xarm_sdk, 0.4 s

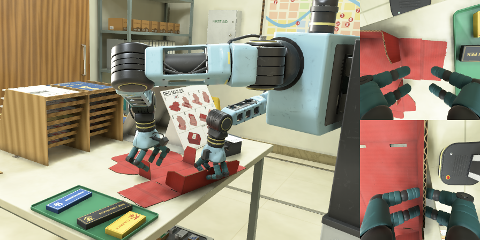R 390 -20 21, 11 0 -99, -99 1 -11, 0, tips 19 -5 107, 19 7 107, -19 7 108, -19 -5 107. L 465 199 96, 0 -14 -99, 1 99 -14, 33, tips 19 25 112, 19 -23 112, -19 -24 111, -19 24 112. Base. Camera -336 911 516, 67 -70 -23, -72 -70 5
right.set_servo_cartesian([389.9, -20.1, 21.3, -173.9, 0.1, -90.8])
right.set_gripper_position(0)
right.move_thumb(18.6, -5.2, 106.8)
right.move_index(18.6, 7.3, 107.4)
right.move_middle(-18.6, 7.1, 107.9)
right.move_ring(-18.6, -5.4, 106.6)
left.set_servo_cartesian([464.6, 199.2, 95.6, -172.1, 0.1, 179.7])
left.set_gripper_position(249)
left.move_thumb(18.6, 25.4, 111.6)
left.move_index(18.6, -23.5, 111.6)
left.move_middle(-18.6, -23.7, 111.4)
left.move_ring(-18.6, 24.5, 112.4)
base.move(0.0, 0.0, 0.0)

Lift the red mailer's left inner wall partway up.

right.set_servo_cartesian([389.9, -20.0, 18.3, -174.0, 0.0, -90.9])
right.set_gripper_position(3)
right.move_thumb(18.6, 4.7, 98.7)
right.move_index(18.6, -8.6, 91.4)
right.move_middle(-18.6, -9.0, 92.8)
right.move_ring(-18.6, 7.5, 96.6)
left.set_servo_cartesian([469.2, 249.3, 27.9, -175.8, -0.1, 179.3])
left.set_gripper_position(292)
left.move_thumb(18.6, 27.4, 111.9)
left.move_index(18.6, -27.1, 111.9)
left.move_middle(-18.6, -27.4, 111.9)
left.move_ring(-18.6, 27.7, 112.3)
base.move(-0.1, 0.1, 0.0)
